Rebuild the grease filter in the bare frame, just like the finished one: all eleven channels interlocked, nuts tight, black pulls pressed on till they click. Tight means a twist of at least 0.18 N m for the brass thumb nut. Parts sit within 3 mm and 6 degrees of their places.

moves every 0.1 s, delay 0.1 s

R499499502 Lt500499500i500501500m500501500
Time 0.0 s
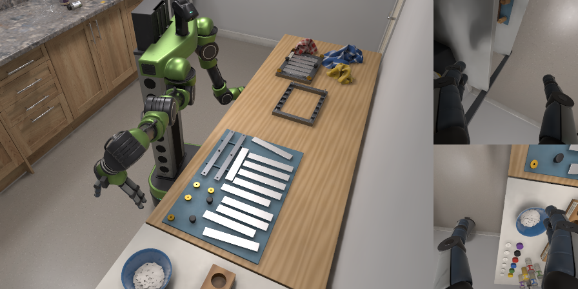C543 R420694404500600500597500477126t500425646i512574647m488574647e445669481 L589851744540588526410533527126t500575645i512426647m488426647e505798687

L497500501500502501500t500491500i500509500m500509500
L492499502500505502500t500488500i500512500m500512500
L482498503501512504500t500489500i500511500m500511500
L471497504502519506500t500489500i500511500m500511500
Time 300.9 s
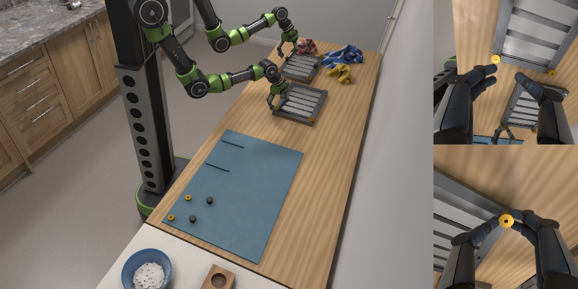C543 R571741580500600500401500487017t500481645i512516646m488515646e472685547 L594719670500600499595500469030t500524645i512477646m488477647e498687650

hold
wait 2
R499499498500522500500t500510497i500489496m500493498
R500499498500545500500
R500499498500565500500i500490496
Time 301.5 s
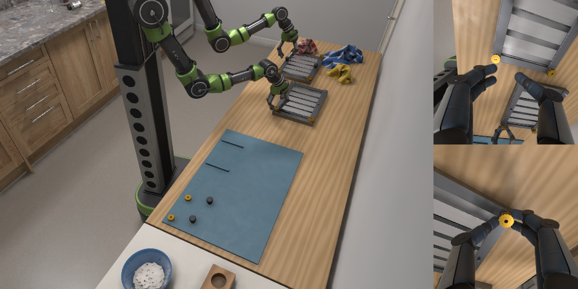C543 R571741580500600500400500490017t500481645i512516646m488515646e472684547 L594719670500600499595500469030t500524645i512477646m488477647e498687650

R500498498500575500500t500510497
R499498498499580499500
R499498498499582499500m500494498
R499498498499582499500
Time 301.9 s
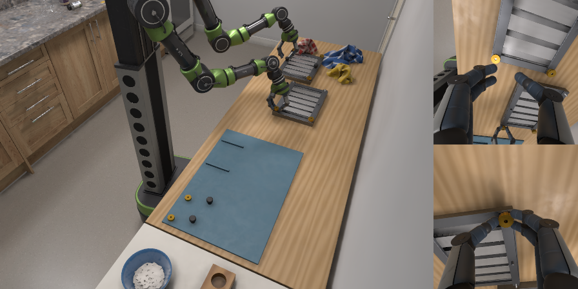C543 R571742580499600501419498559018t500481645i512516646m488515646e478680553 L594719670500600499595500469030t500524645i512477646m488477647e498687650

R498498498499582500500
R498498498498581500500
R498498498499580501500t500508497i500492497m500495498
R497497498498562501500t500503499i500497499m500498499
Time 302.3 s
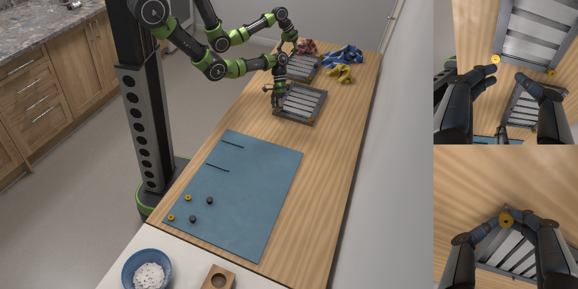C543 R571742580500600502494498600017t500481645i512516646m488515646e492669560 L594719670500600499595500469030t500524645i512477646m488477647e497687650

Rt500499500i500501500m500501500
R498498498499499500500t500498500i500502500m500502500
R499498499500463500500t500497500i500503500m500503500
R499498499501437500500t500496500i500503500m500504500
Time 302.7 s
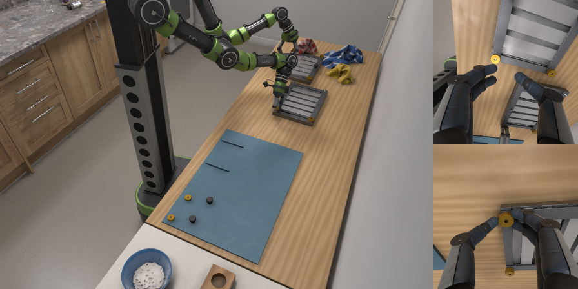C543 R571742579500600500542500591021t500479645i512518646m488517647e502659562 L594719670500600499595500469030t500524645i512477646m488477647e497687650

R498498498500424500500i500503500
R498498498499420499500t500499500i500503500m500505500
R499499498499418499500
R500499499499418498500t500500501i500502500
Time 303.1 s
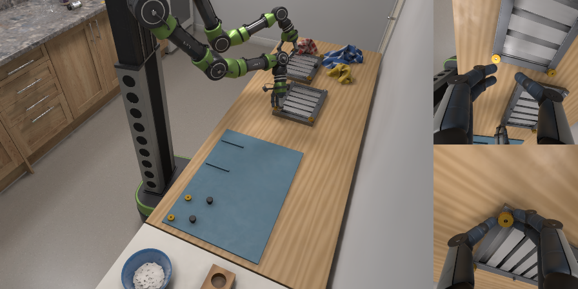C543 R571741580499600502473498596028t500476645i512521646m488521647e489672559 L594719670500600499595500469030t500524645i512477646m488477647e497687650

R500499499499418498500t500502500i500499500m500498500
R500498499500420498500i500499500
R500498499500422498500t500502500i500500501m500498500
R501498499501438497500t500504500i500496501m500496500
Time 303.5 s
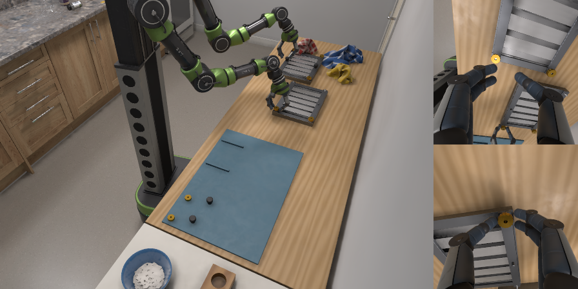C543 R570742580498600500409498541027t500477645i512522646m488521647e476682551 L594719670500600499595500469030t500524645i512477646m488477647e498687650

Rt500504500
R501498500501496498500t500503499i500498499m500497499
R500499499501529499500t500506497i500496498m500495498
R499499499501554500500t500506497
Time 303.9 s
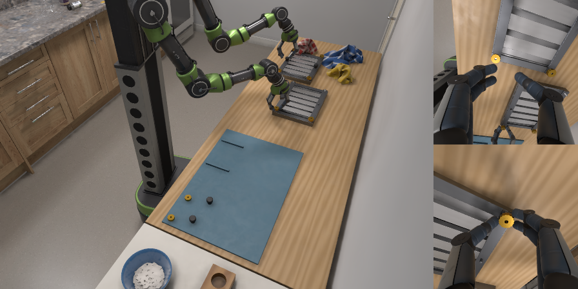C543 R571741580500600500400500492021t500480645i512519647m488519647e472684547 L594719670500600499595500469030t500524645i512477646m488477647e498686650

R499499499500569499500t500505498
R499499499499577499500t500505499m500496499
R499498499499580499500t500506498i500497499m500496499
R498498498499582499500t500508498i500496499m500495499
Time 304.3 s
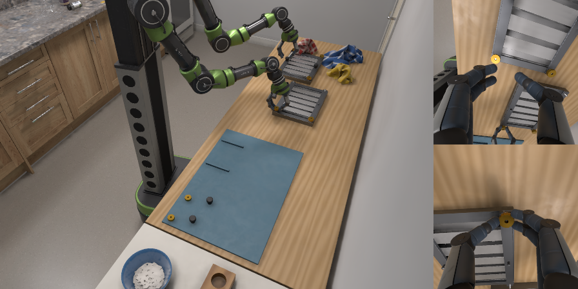C543 R571742580499600501414498552018t500482644i512517645m488517645e477681552 L594719670500600499595500469030t500524645i512477646m488477647e498687650

R498498498499582499500i500495499
R498498499498582500500m500495499
R498498499499582501500t500508497m500494498
R497497499499572501500t500505499i500497499m500497499
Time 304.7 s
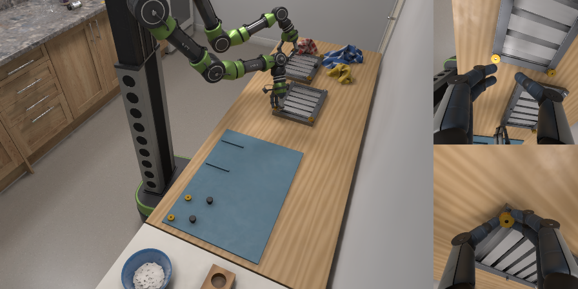C543 R571742579501600502484498599017t500482644i512516645m488516646e490671559 L594719670500600499595500469030t500524645i512477646m488477647e498687650

R498497498499549501500t500501500i500500499m500501500
R498498498499516501500t500499500i500502500m500502500
R499498499500477501500t500498500i500503500m500503500
R499498499500446501500t500497500i500503500m500504500
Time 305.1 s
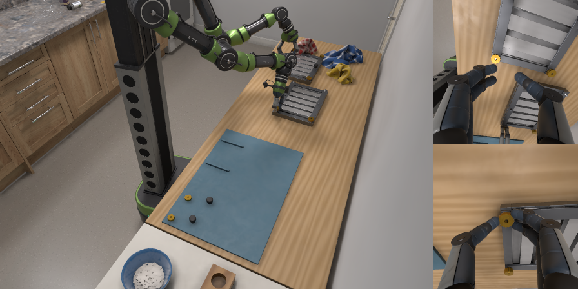C543 R571742579501600500541500591020t500481645i512518645m488517646e500661562 L594719670500600499595500469030t500524645i512477646m488477647e497687650

R498499499500428501500
R498498499499421500500t500499499m500502500
R498499499499419499500
R499498499499418498500t500499500i500502500m500502500
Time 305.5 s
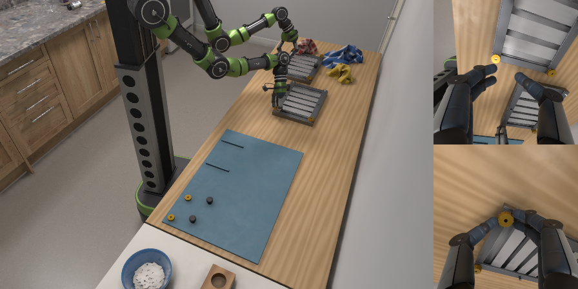C543 R571742580499600502481498598025t500478645i512520645m488520646e491671559 L594719670500600499595500469030t500524645i512477646m488477647e497687650

R499499498499418498500t500498501i500502501
R500498498499419498500m500501501
R500499499500421498500t500503500i500498500m500497500
R501498500500430498500t500504501i500496501m500497501
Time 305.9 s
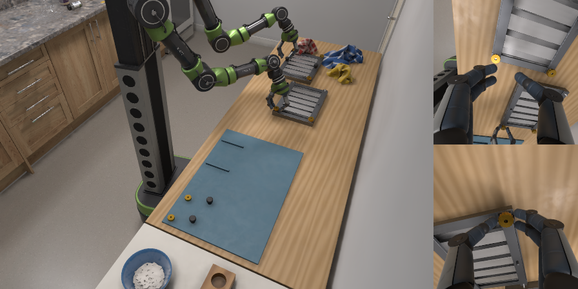C543 R570742580498600500413498549028t500477645i512522646m488522646e477681552 L594719670500600499595500469030t500524645i512477646m488477647e498687650

R501498500501452497500m500496500
R501498500501481498500t500500499i500501500m500501500
R499500499501516499500t500506498i500496499m500495499
R498500499501545500500t500502500i500498500m500499500
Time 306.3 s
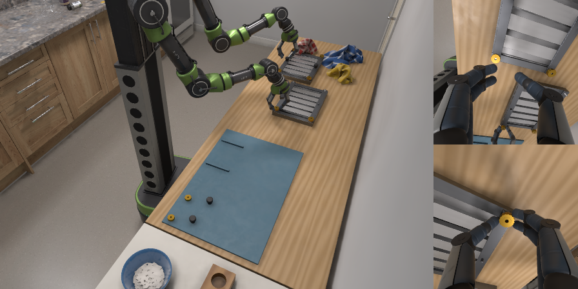C543 R571741580500600499400500491022t500480646i512519647m488519647e473684547 L594719670500600499595500469030t500524645i512477646m488477647e498686650

R498500499501565500500t500505499i500496499m500497499
R499499499500575499500t500508497i500494498m500495498
R499499498499580499500t500511497i500493498m500493498
R499498498499581499500t500509497i500495499m500495499
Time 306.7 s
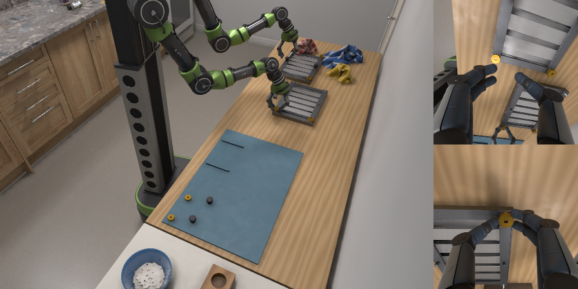C543 R571742580499600501410498544018t500481645i512516646m488517646e476682551 L594719670500600499595500469030t500524645i512477646m488477647e498687650

R498498498498582499500
R498498499498582500500t500506498i500496499m500496499
R498498499498582501500t500505498i500497499m500498499
R498497499499578501500t500503499i500498499
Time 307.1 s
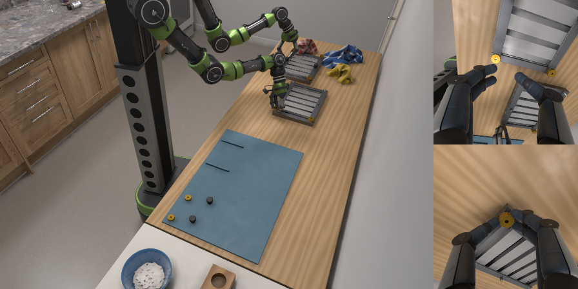C543 R571742579501600502476498597017t500482645i512516646m488516646e489672558 L594719670500600499595500469030t500524645i512477646m488477647e498687650

R497497498499559501500t500502500i500499500m500499500
R498497498499532501500t500501500i500501500m500501500
R498498498499492501500t500499499i500503500m500503500
R499498499500457501500t500497500i500504500m500504500
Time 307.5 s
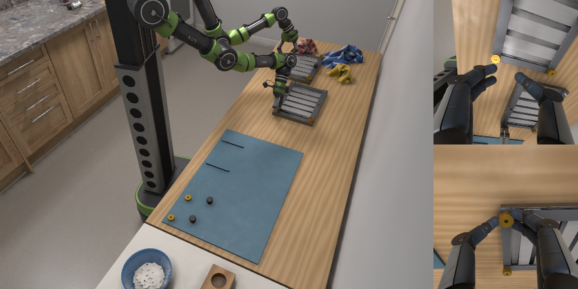C543 R570742579501600500542499591018t500481645i512517646m488516646e501660562 L594719670500600499595500469030t500524645i512477646m488477647e497687650

R499498499500433500500t500496500i500504500m500505500
R498498499500423500500t500497500
R498498498499420499500m500502500
R498499499499419499500i500502500m500501500
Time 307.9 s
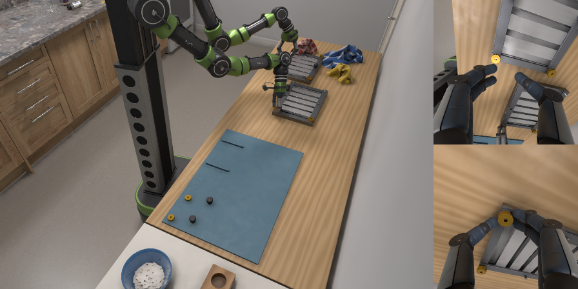C543 R571742580500600502490498599027t500477645i512521646m488521646e492669560 L594719670500600499595500469030t500524645i512477646m488477647e497687650

R499499499499418499500t500499500m500501500
R499499499499418498500t500502501i500499501m500499501
R500499499500420498500t500502500i500498500m500499500
R500498499500424497500t500502500m500499500
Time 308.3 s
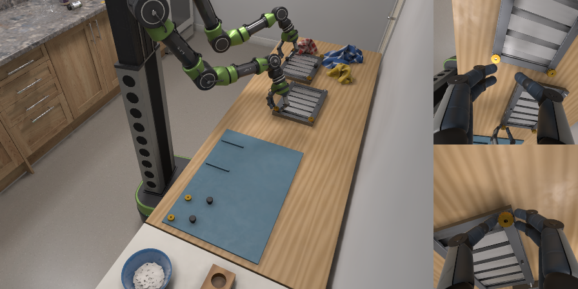C543 R571742580498600501417498556029t500476645i512522646m488522646e479680553 L594719670500600499595500469030t500524645i512477646m488477647e498687650

R501498499501442497500i500499500m500499500
R501498500501465497500
hold
L499499500
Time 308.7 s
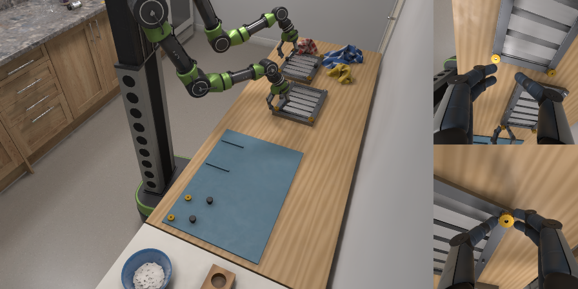C543 R571741580500600499400500491026t500478645i512521647m488521646e472684547 L594719670500600499595500469030t500524645i512477646m488477647e498687650

hold
hold
Rt500502500i500497500m500498500
R499499499500505500500i500498500m500499500
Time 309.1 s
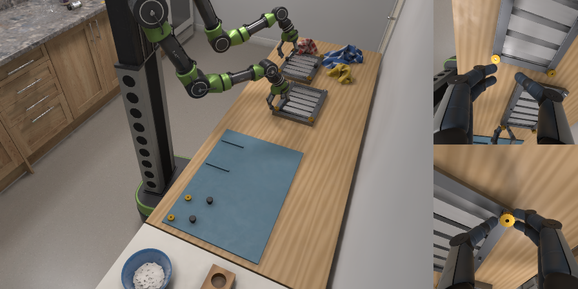C543 R571741580501600500401501487025t500478645i512521647m488521646e472684547 L594719670500600499595500469030t500524645i512477646m488477647e498686650

R498500498500523501500t500505498i500495498m500496499
R498500499500544501500t500508497i500493497m500494498
R498500499500563500500t500508497
R499499499500573500500i500495499
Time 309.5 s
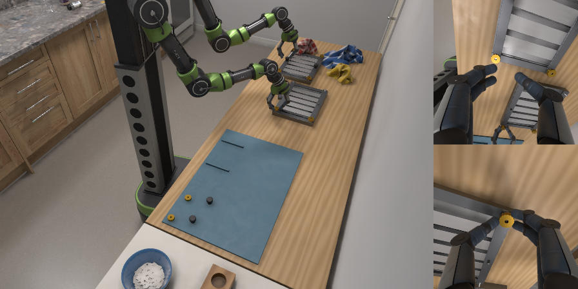C543 R571742580499600500401499513019t500481644i512517645m488517646e473684548 L594719670500600499595500469030t500524645i512477646m488477647e498686650

R499499498499579499500t500508497m500496499
R498498499499581499500
R498498499499582499500t500509498i500494499m500495499
R498498499499582500500t500508498
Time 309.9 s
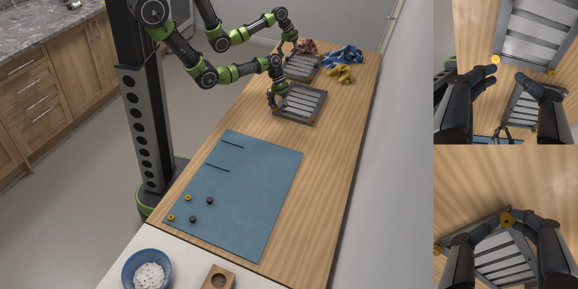C543 R571742579499600502442498582018t500482644i512517646m488517645e481678555 L594719670500600499595500469030t500524645i512477646m488477647e498686650

R498498499498582500500
R498498499498581501500t500507498i500495499m500496499
R498498499498563501500t500503499i500498499m500499499
Rt500499500i500501500m500501500
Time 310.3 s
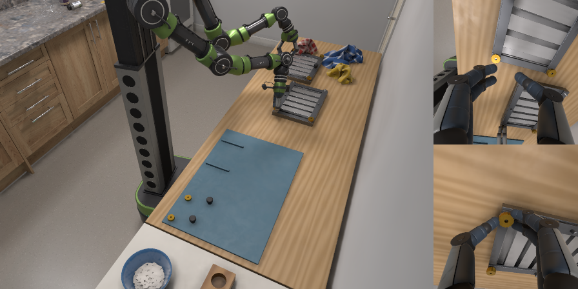C543 R571742580501600501525499597018t500481645i512516646m488516646e496666561 L594719670500600499595500469030t500524645i512477646m488477647e498686650

R498498498500499501500t500498500i500502500m500502500
R498499499500463501500t500497500i500503500m500503500
R498499499500437501500i500503500m500503500
R497499499500424500500m500503500
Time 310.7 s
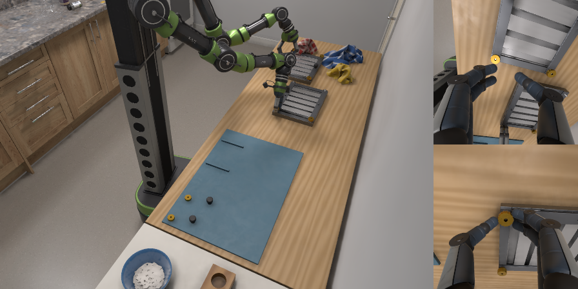C543 R571742580500600501524499597024t500478645i512519646m488519646e500662562 L594719670500600499595500469030t500524645i512477646m488477647e497687650

R498498498499420500500i500503500m500503500
R499498498499419499500t500499500i500503500
R499498499499418499500m500502501
R500499499500418498500t500501501i500499500m500500501
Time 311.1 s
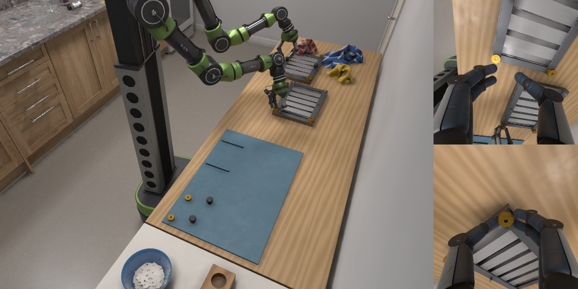C543 R571742580499600501443498582028t500477645i512522646m488522646e485675557 L594719670500600499595500469030t500524645i512477646m488477647e497687650

R500499499500420498500t500501500
R500499499500422497500t500500501i500499500
R500498499501438497500t500502500i500499500m500498500
Rt500503499i500498499m500497499
